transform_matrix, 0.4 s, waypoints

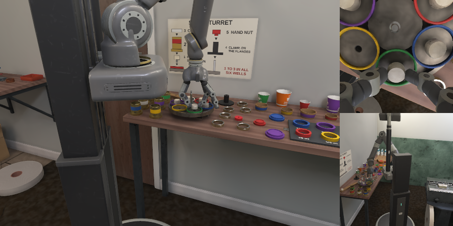R 318 305 81, 1 1 -100, 100 -3 1, 24, tips 0 -25 175, 30 98 175, 0 23 178, -30 96 176. Base. Camera 115 -693 458, 8 92 -39, 100 -9 -1
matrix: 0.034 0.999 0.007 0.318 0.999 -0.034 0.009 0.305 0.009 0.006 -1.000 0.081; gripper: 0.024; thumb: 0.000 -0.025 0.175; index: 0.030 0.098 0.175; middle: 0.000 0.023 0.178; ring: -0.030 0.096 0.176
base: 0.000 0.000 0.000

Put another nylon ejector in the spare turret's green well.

matrix: 0.034 0.999 0.014 0.318 0.999 -0.034 0.011 0.306 0.012 0.013 -1.000 0.072; gripper: 0.010; thumb: 0.000 -0.012 0.170; middle: 0.000 0.001 0.170; ring: -0.030 0.095 0.176
